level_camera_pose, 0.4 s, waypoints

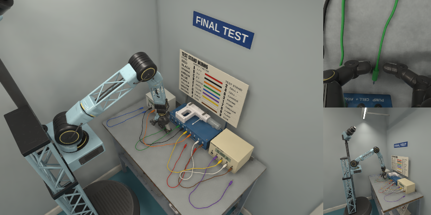R -36 1319 1126, 3 100 2, -64 0 77, 21, tips 0 -23 158, 30 124 157, 0 21 160, -30 125 157. Camera 1326, -3 69 72, 100 4 0
R491830532503600502436500577021t500500500i500500500m500500500r500500500

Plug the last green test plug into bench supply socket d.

R491830532503600502436500577011t500505500m500496500
